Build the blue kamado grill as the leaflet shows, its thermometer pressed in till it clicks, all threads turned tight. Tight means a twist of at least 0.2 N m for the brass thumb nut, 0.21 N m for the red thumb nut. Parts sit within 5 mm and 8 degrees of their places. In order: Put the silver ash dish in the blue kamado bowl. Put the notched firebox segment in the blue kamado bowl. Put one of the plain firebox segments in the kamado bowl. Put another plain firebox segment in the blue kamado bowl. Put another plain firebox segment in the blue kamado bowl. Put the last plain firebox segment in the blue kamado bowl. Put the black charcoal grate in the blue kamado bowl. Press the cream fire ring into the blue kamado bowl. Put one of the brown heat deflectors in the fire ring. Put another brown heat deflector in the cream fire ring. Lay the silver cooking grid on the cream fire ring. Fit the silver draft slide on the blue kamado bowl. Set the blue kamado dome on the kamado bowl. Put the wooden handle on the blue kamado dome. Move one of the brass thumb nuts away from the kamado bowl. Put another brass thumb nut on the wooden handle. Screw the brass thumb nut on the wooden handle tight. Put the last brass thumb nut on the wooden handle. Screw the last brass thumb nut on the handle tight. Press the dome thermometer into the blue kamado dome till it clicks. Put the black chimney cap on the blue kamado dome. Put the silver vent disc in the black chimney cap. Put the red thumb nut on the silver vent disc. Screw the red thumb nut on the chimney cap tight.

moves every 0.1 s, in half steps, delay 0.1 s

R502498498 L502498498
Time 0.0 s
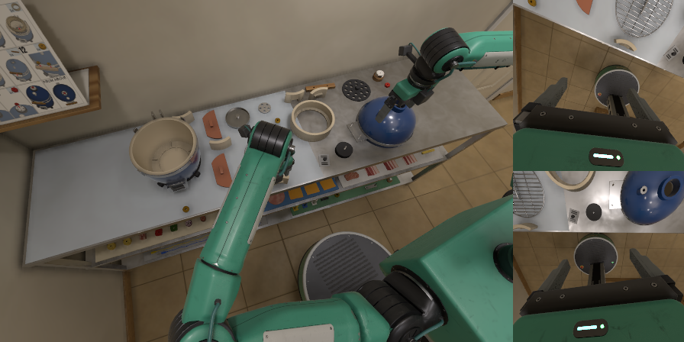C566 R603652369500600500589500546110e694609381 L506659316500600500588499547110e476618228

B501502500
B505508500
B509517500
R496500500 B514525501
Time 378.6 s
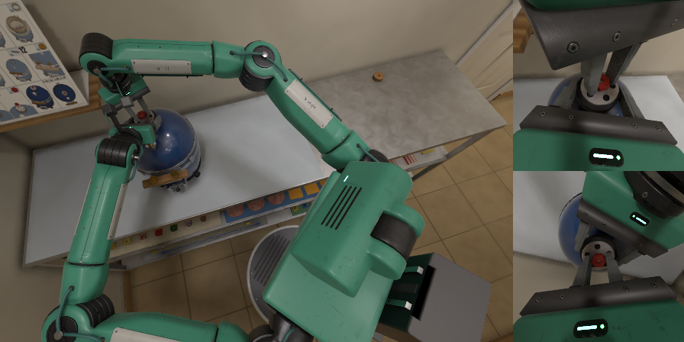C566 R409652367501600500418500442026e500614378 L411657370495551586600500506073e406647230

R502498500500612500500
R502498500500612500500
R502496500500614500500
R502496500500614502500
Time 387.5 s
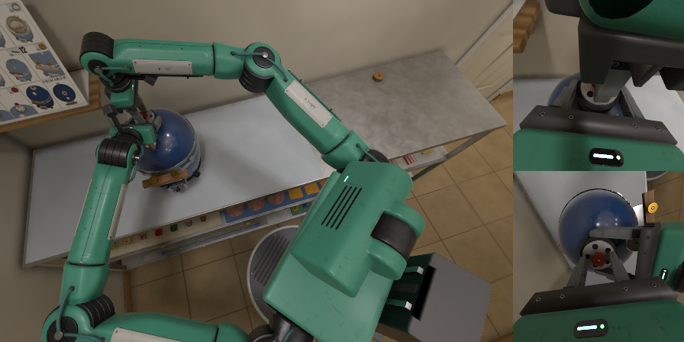C566 R409651367500600500525500403040e500617379 L411657370495550586600500506073e406647230

R504498500500390500500
R504498500500390500500
R502498498500392500500
R502498500500392500500
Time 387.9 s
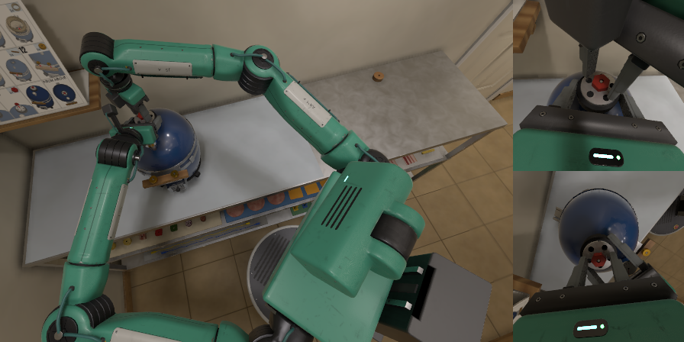C566 R409652367500600500588500452040e499619379 L411657370495550586600500506073e406647230

R504498498500390500500
R504498498500390500500
R504498500502398500500
R502498500500436500500
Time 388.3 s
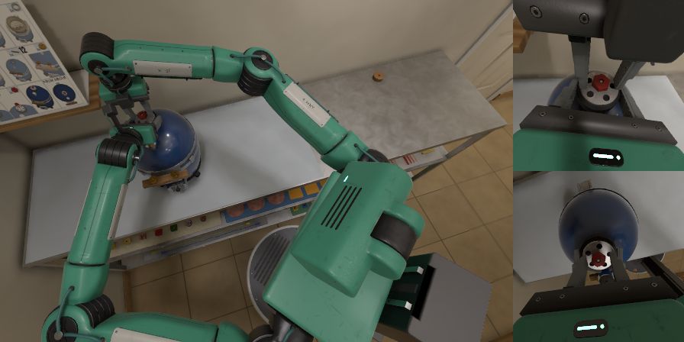C566 R409652367500600500595500531040e499621379 L411657370495550586600500506073e406647230

R504498498500476500500
hold
hold
hold
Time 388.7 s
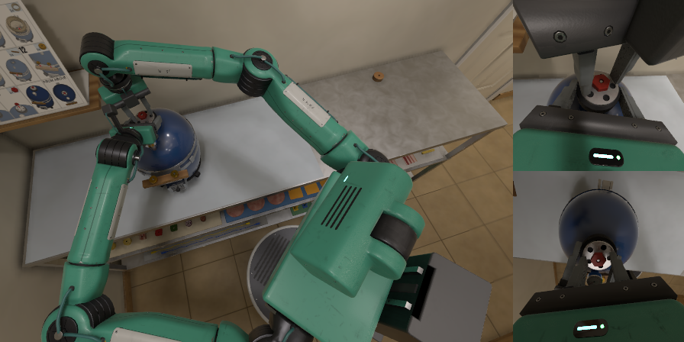C566 R409652367500600501582499557040e499621379 L411657370495550586600500506073e406647230

hold
R502500500
hold
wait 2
R504498498500546500460
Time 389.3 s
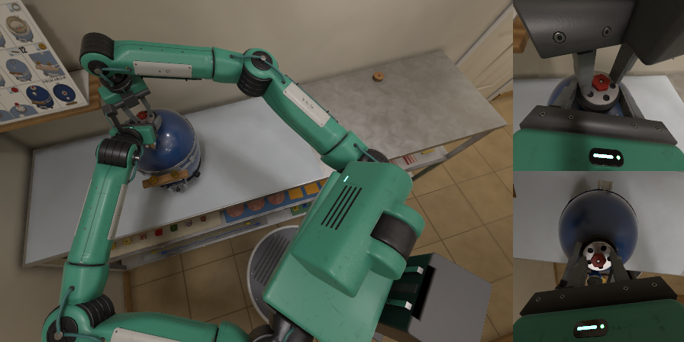C566 R409652367500600501583499556040e499621379 L411657370495550586600500506073e406647230

R504498498500590502500e498492494
R504498498500608502500
R502498498500610500500
R502498498500610500500
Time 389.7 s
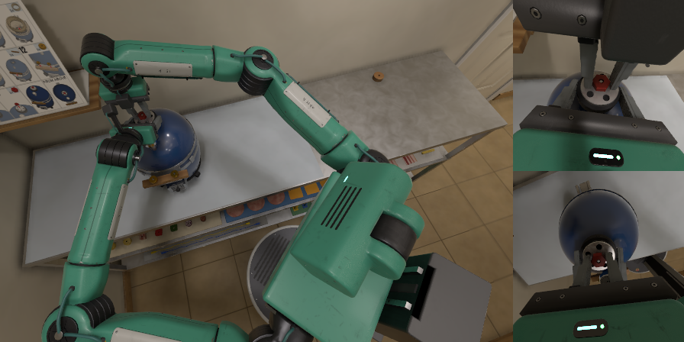C566 R409652367500600501600500507027e499620379 L411657370495550586600500506073e406647230

R502498498500610502500
R504498498500610502500
R504498500500610502500
R502498500500610502500
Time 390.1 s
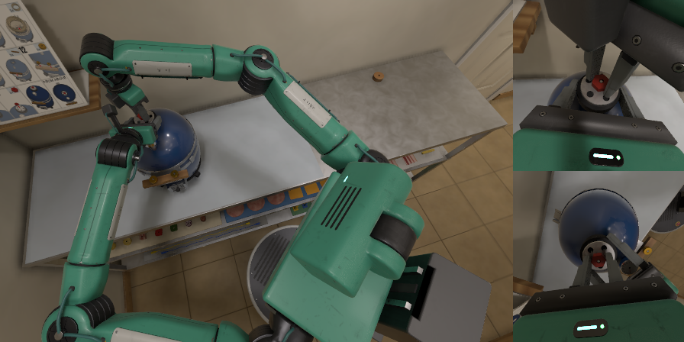C566 R409652367500600500574500432026e499618379 L411657370495550586600500506073e406647230

R502498500500610502500
R502498500500610502500
R502498500500610502500
R502498500500610500500e498490490
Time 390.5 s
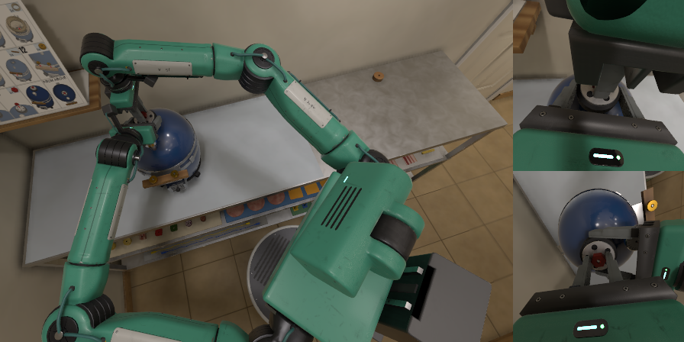C566 R409652367500600500501500400026e500617379 L411657370495550586600500506073e406647230

R502498500500610500500
R502496498500610502500
R502496500502610502500
R502496500500610500500
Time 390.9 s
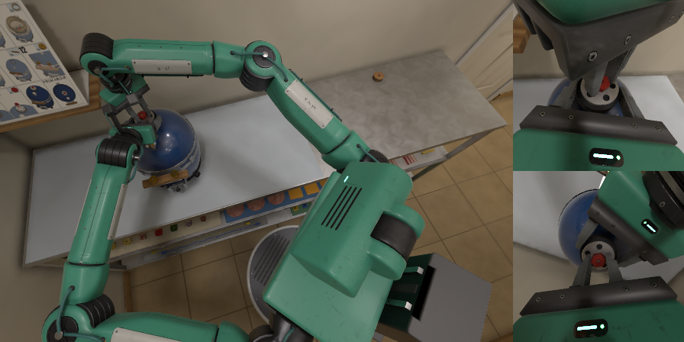C566 R409652367500600500429500430026e501615378 L411657370495550586600500506073e406647230

R504498498500460500500 L502498498
hold
hold
hold
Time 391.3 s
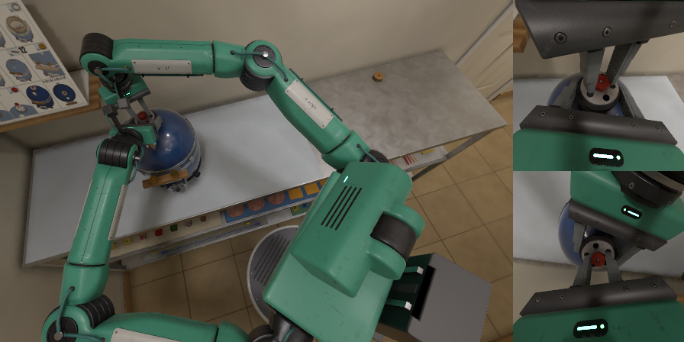C566 R409652367500600501423500436026e501615378 L411657370495550586600500506073e406647230

hold
R504498498500510500500
R504498498500520500500
R504498498498526500500
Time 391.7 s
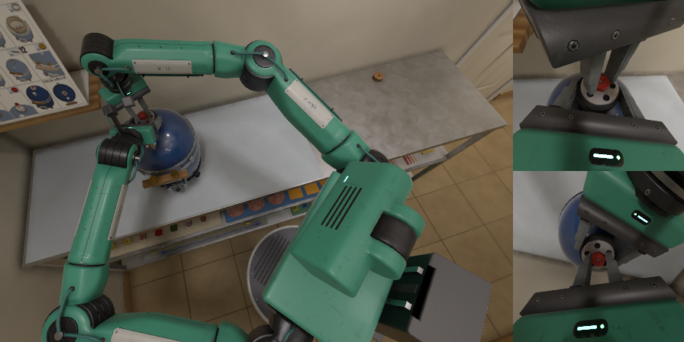C566 R409652367500600501425500434026e501615378 L411657370495550586600500506073e406647230

R504498498498526500500 L502498500500500500500
R504498498500518500500
L502498500
hold
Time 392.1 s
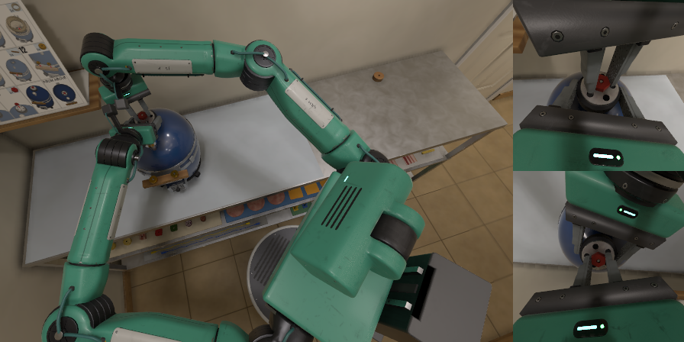C566 R409652367500600500415500448025e501614378 L411657370496550586600500505073e406647230

hold
R504498498500512500500
R504498498500522500500
R504498498500528500500
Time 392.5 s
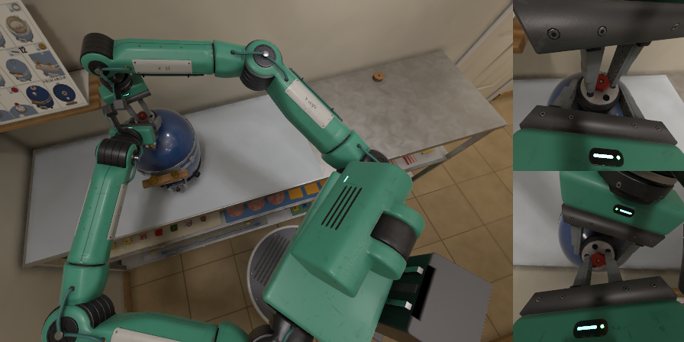C566 R409652367500600500412500453025e501614378 L411657370496550586600500505073e406647230

R504498498500528500500
R502498498500518500500
hold
hold
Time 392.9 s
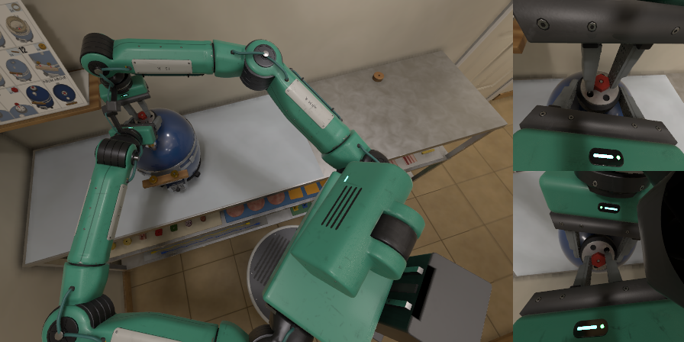C566 R409652367500600500406500466025e501614378 L411657370496550586600500505073e406647230

R504498500500510500500
R504498500500518500500
R504498500500522500500
R504498500500522500500
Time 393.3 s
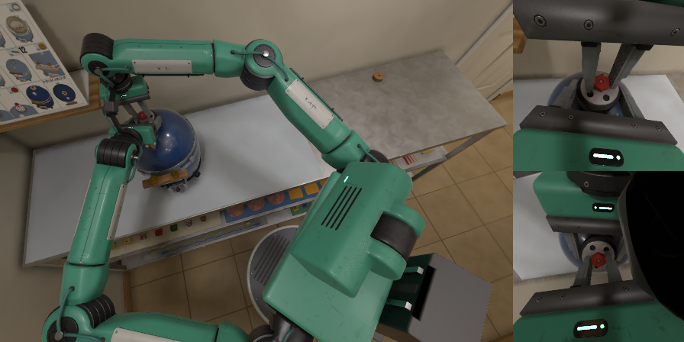C566 R409652367500600500404500473025e501614378 L411657370496550586600500505073e406647230

R502498500500516500500
hold
hold
R504498498500502500515 L502498500500498500528
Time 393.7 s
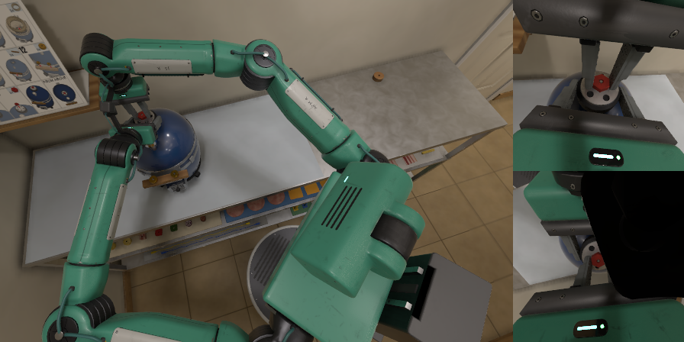C566 R409652367500600500402500481025e501614377 L411657370496550586600500504073e406647230

hold
hold
hold
hold
hold
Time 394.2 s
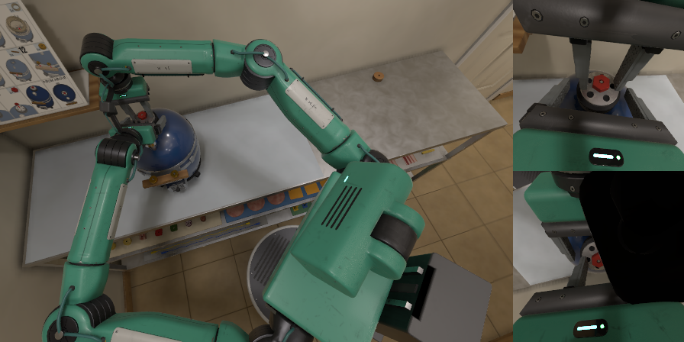C566 R409652367500600500402500482040e501614378 L411657370495550586600500505101e406647231

R502496500 L502496496
R502484500 L504490486
R504468498 L504482472
R512454496500498500500 L503474460
R522450494 L505468450500502500500
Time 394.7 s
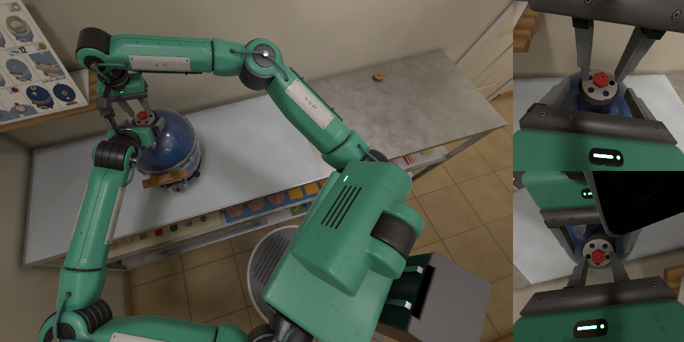C566 R409648367500600500402500482040e501612376 L411654366495550586600500505101e406646228

R548460493 L505462444
R574472491 L507454440
R588478491e567480553 L509448438
R592480489e569480547 L507446436
